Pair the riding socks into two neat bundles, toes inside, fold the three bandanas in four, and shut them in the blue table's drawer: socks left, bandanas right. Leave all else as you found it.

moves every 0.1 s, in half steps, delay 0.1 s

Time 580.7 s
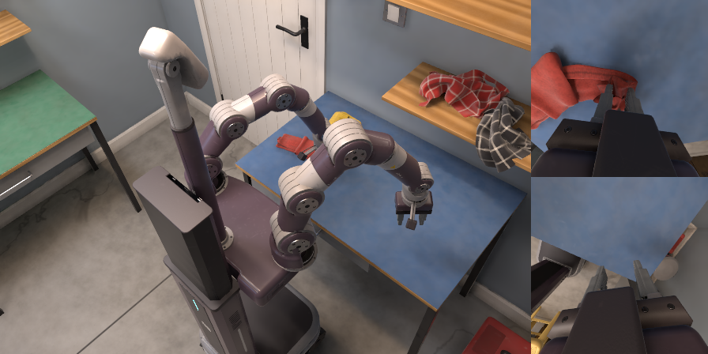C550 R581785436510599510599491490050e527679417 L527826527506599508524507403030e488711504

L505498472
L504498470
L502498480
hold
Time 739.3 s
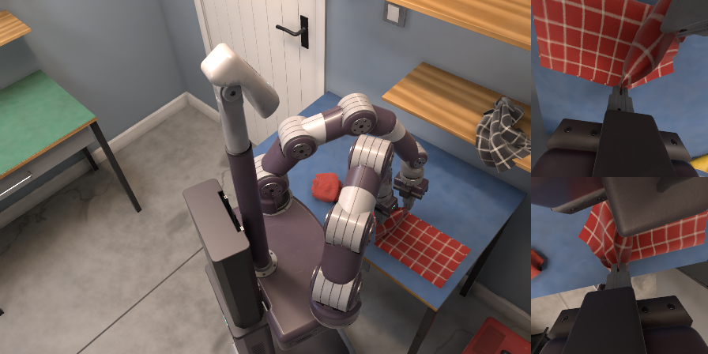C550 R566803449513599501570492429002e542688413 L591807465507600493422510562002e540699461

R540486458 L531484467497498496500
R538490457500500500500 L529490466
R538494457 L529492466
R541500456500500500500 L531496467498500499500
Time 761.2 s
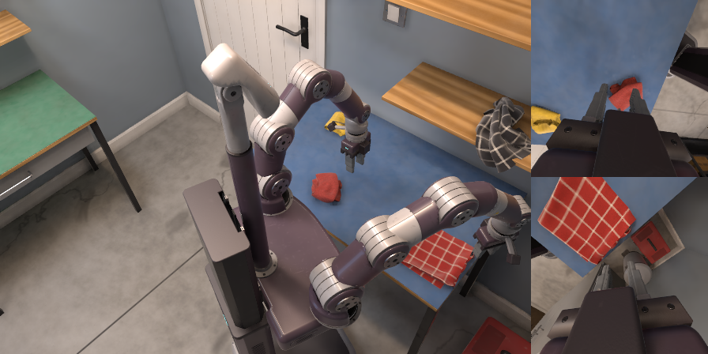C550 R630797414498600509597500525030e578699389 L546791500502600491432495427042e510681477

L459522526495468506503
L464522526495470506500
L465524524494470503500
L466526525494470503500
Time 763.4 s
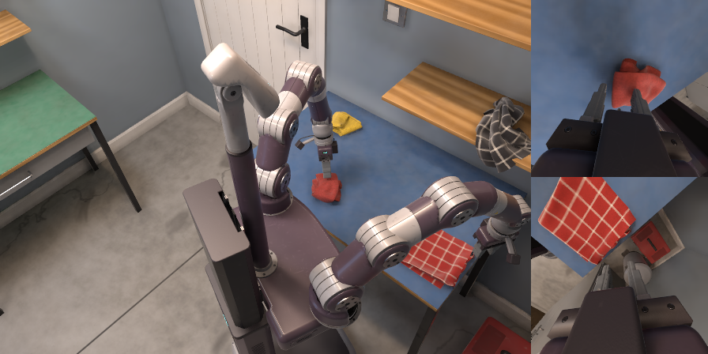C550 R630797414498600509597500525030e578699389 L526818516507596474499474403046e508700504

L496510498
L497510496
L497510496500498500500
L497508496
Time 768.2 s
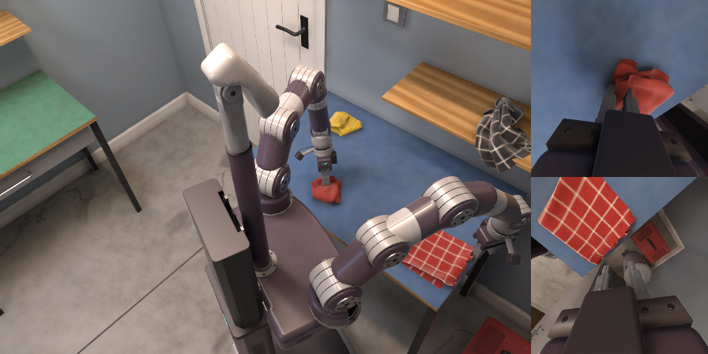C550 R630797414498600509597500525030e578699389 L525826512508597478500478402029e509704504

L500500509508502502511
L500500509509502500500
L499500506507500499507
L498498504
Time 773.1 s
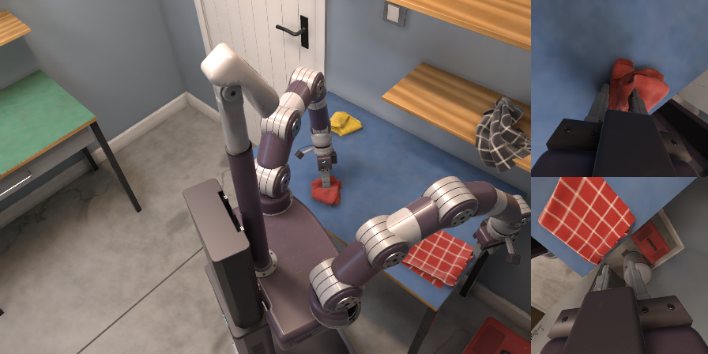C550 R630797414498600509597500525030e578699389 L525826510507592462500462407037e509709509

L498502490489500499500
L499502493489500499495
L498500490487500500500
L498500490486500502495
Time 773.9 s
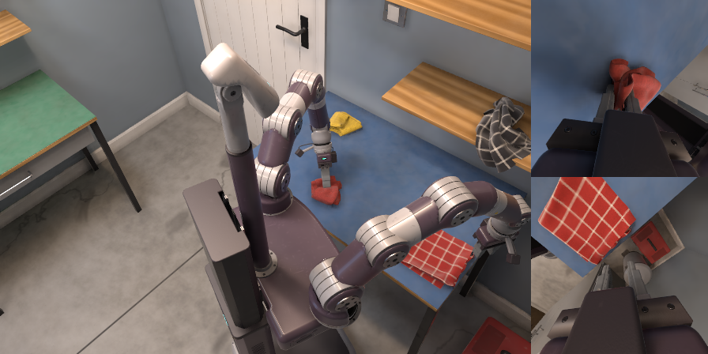C550 R630797414498600509597500525030e578699389 L525826508507583445500445416021e509715514

L497498492
L497498492497500501491
hold
L497504496
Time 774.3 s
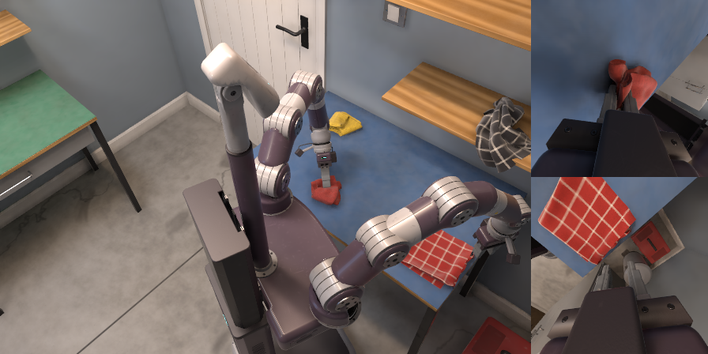C550 R630797414498600509597500525030e578699389 L526825507507581442500442419014e509716514

hold
L497502496500500500493
hold
L497502496500500500493
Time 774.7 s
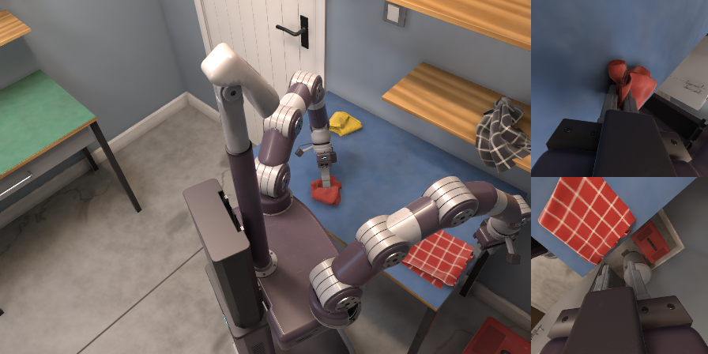C550 R630797414498600509597500525030e578699389 L525826507507581442500442419013e509716514

L499502497500500500493
L499502497500500500494
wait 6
L497490505504502500500
L496478516511502501500
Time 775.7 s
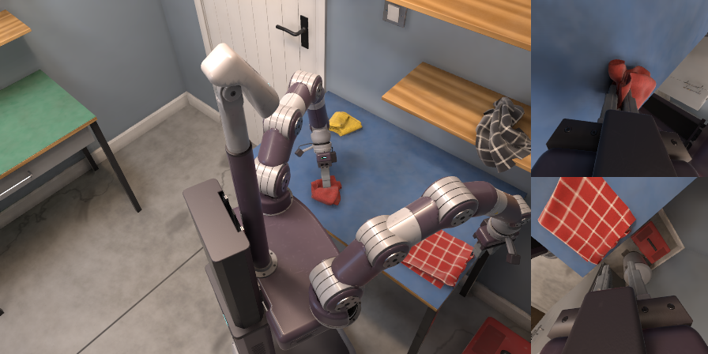C550 R630797414498600509597500525030e578699389 L525825507507581442500442419013e509715514

L498464526515500501500
L499454531516500499500
L502454530515496501500
L506456528514490503500
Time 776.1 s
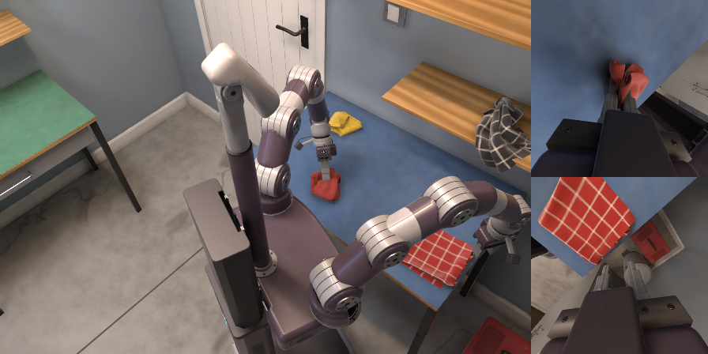C550 R630797414498600509597500525030e578699389 L525817513507587452500452412013e507705510

L509458523512482502500
L509460523511474501500
L507462522508470502500
L508462520508470502500
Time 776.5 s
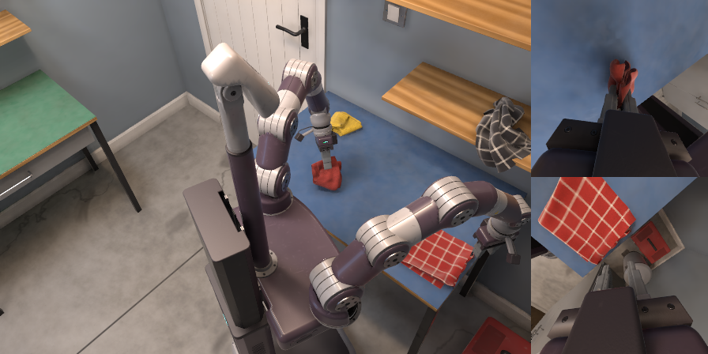C550 R630797414498600509597500525030e578699389 L527809519513592462515460410013e504697505

L510466519508470502500
L511470517508470502500
L511474517508468502500
L511480517508468502500
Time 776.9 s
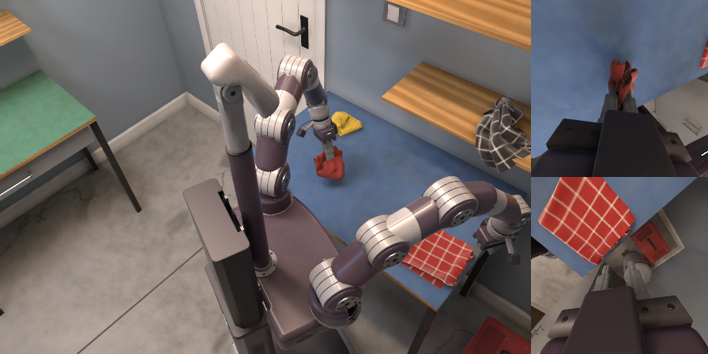C550 R630797414498600509597500525030e578699389 L530802523519594471536466413013e501692501

L512486515505468503500
L515488515502468501500
L515490515500468500500
L515492515500468500500
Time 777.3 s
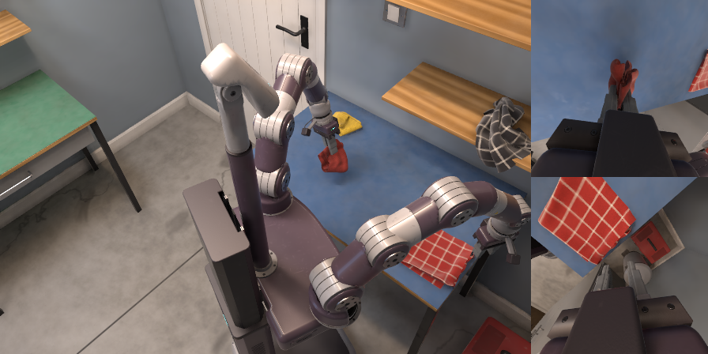C550 R630797414498600509597500525030e578699389 L533799527524595479556469423013e501690500

L514492512500468500500
L514492512500468500500
L516492513500468500500
L516494513500468500500
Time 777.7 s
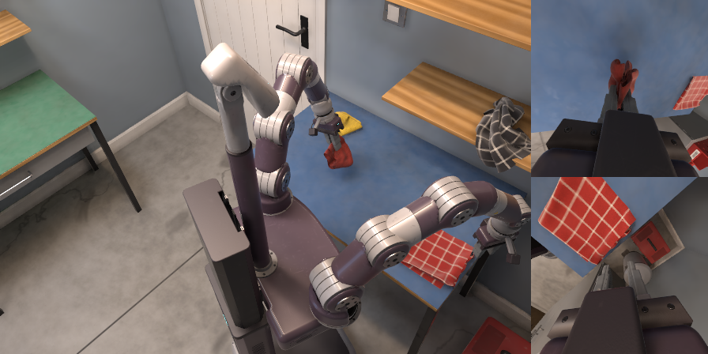C550 R630797414498600509597500525030e578699389 L536798530528595485572469438012e501689499

L516494513500468500500
L516494513500468500500
L516494513500468500500
L514494512500466500500
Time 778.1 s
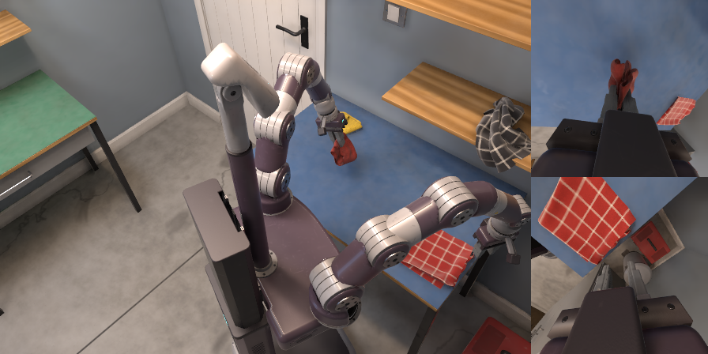C550 R630797414498600509597500525030e578699389 L540797533530595492585469457012e503689498

L514494512500466500500
L516496513500468500500
L516496513500468500500
L516496513500468500500
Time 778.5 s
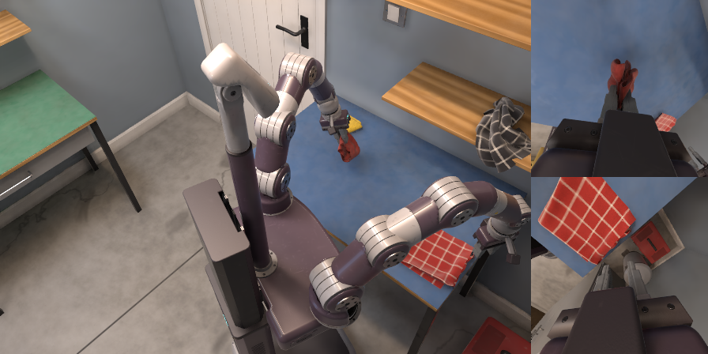C550 R630797414498600509597500525030e578699389 L544796536531595499593470479012e504689497

L516498513498468499500
L516498513499468497500
L518498514500468496500
L519498512501468494500
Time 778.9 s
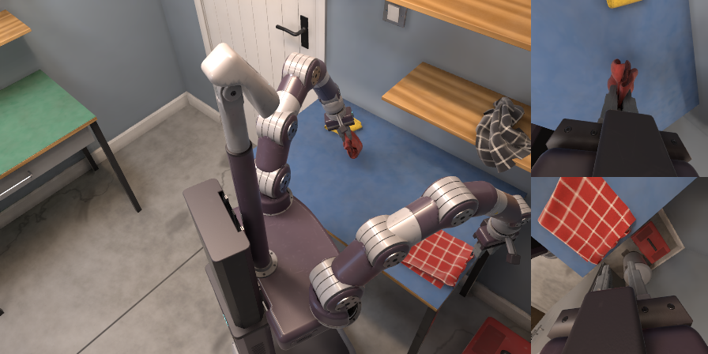C550 R630797414498600509597500525030e578699389 L548796540531595506595469502012e506689497

L520500510502470492500
L520500510502470492500
L521500511502468492500
L521502511500468491500
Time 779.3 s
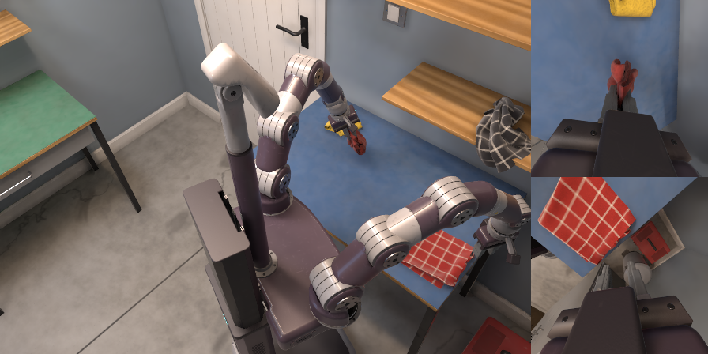C550 R630797414498600509597500525030e578699389 L552797542534593513591464520012e508690497

L522504509500470491500
L524504510502470492500
L524504510502468492500
L522504509502468492500
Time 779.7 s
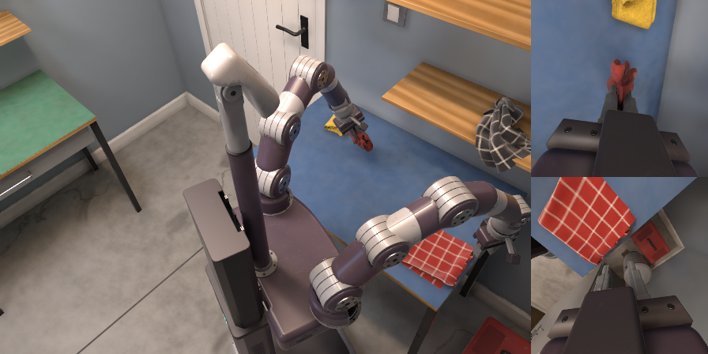C550 R630797414498600509597500525030e578699389 L558798545535591523581459542012e512692497

L520504508500472491500
L520504506500474491500
L515502506501480494500
L510500503502488496500
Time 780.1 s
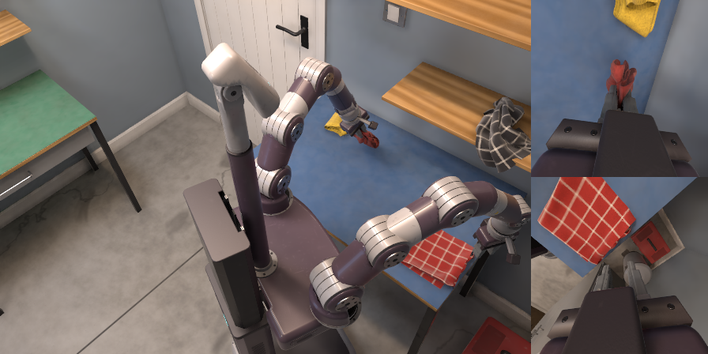C550 R630797414498600509597500525030e578699389 L562800547535589530568454557012e516694496

L504500500501494498500
hold
hold
hold
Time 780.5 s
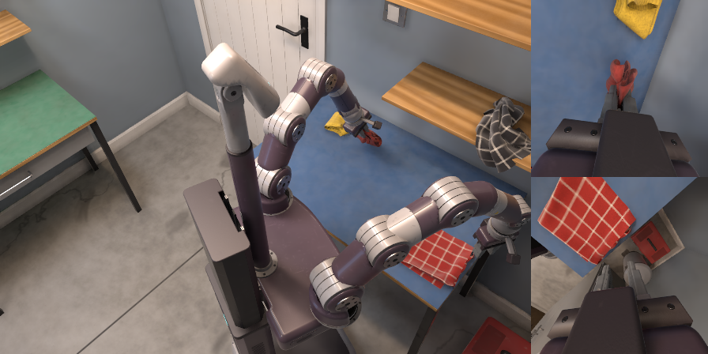C550 R630797414498600509597500525030e578699389 L564800548534588532565453559012e517694496

hold
L496498498499498497500
hold
hold
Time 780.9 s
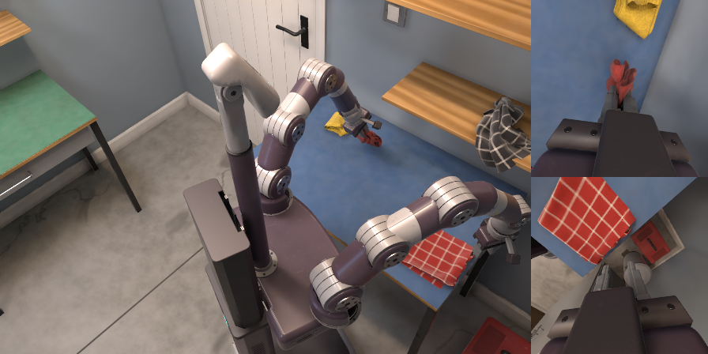C550 R630797414498600509597500525030e578699389 L563800548535588532565453560012e516694496

hold
hold
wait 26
L507502504498498504500
L511512506495496506500
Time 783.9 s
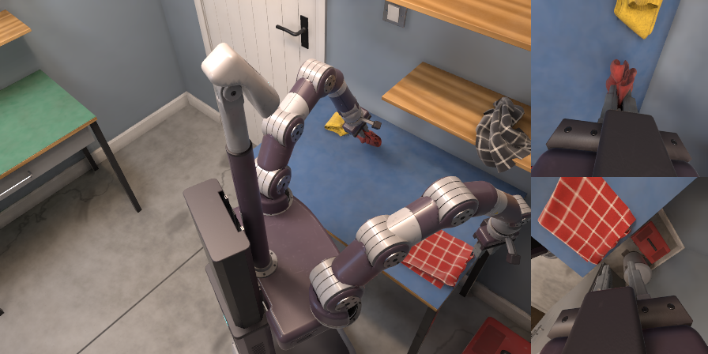C550 R630797414498600509597500525030e578699389 L563800548534588532565453560012e518693497

L512524502492496507500
L512522502494496508500
L506522501494496511500
L498526499494496508500
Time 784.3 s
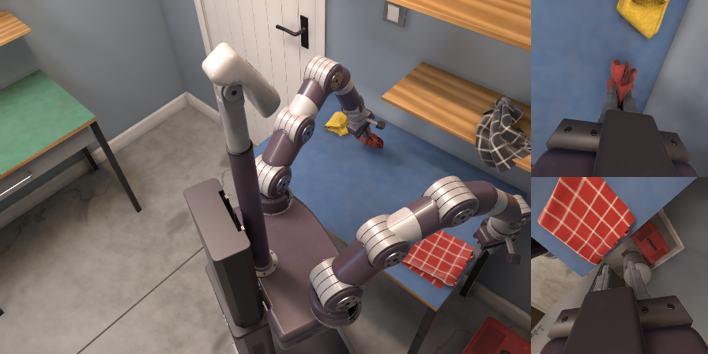C550 R630797415498600509597500525030e578699389 L566805549528592528567460563012e523697501

L495530497495496506500
L489532492495496506500
L485532485494496503500
L482530482494496503500
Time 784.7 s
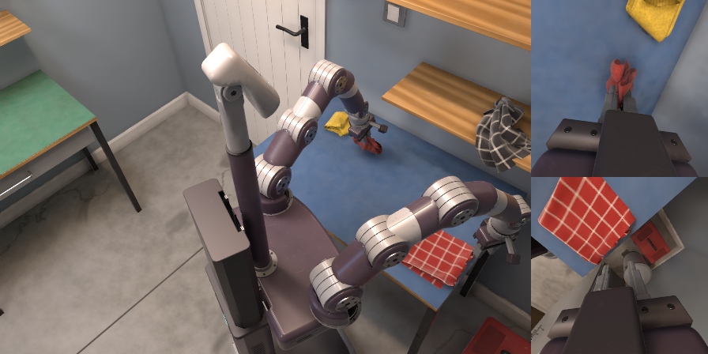C550 R630797414498600509597500525030e578699389 L565812548523594525567467566012e525702503

L482526482495498504500
L481524481495500504500
L479524480495498504500
L479520480495498504500
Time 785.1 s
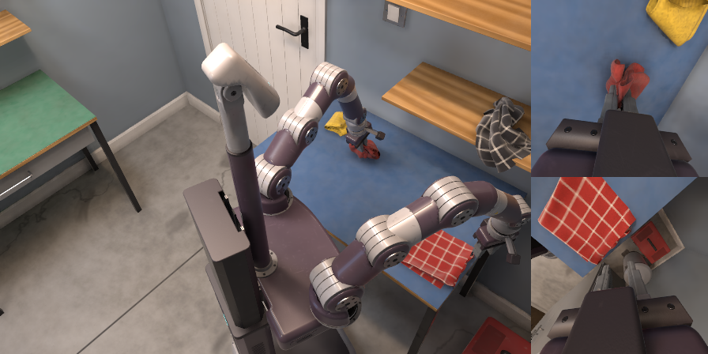C550 R630797414498600509597500525030e578699389 L561818544520596521567471568012e526704504

L481516481
L485510485496500503500
L489504490
L494500495
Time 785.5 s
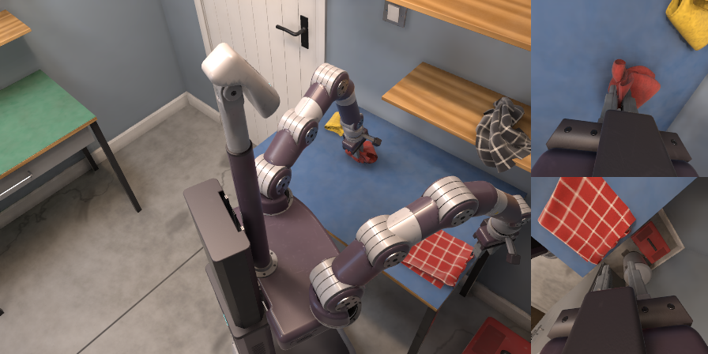C550 R630797414498600509597500525030e578699389 L558822541518597519568474568012e526705504

hold
hold
L496500498500500500504
hold
L497498496500500500514
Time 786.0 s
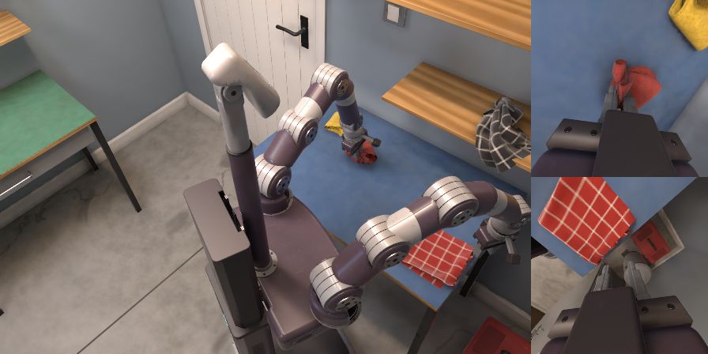C550 R630797414498600509597500525030e578699389 L558822540518597519568474568013e526705504

L494498495500500500510
L493498492500500500510
L489496490
L488496489500500500522
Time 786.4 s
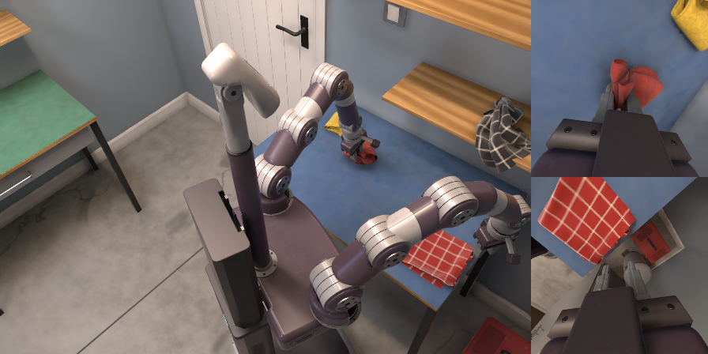C550 R630797414498600509597500525030e578699389 L557822539518597519568474568036e526704504

L485496485
L481494481500500500503
L477488479499500502500
L475484478499502502500
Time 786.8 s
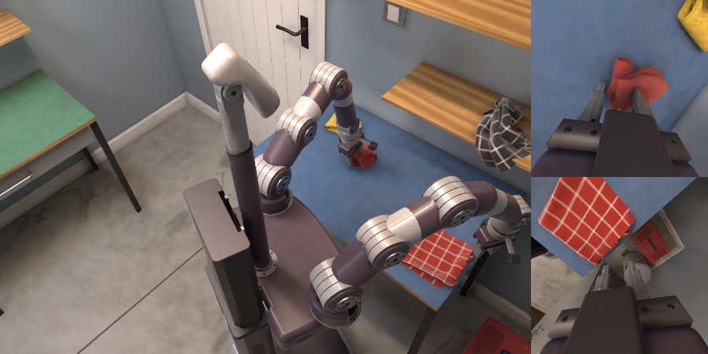C550 R630797414498600509597500525030e578699389 L553821536517597519568474568050e524701503

L475480478498506504500
L479474480498506504500
L481468484498506504500
L484464487498506504500
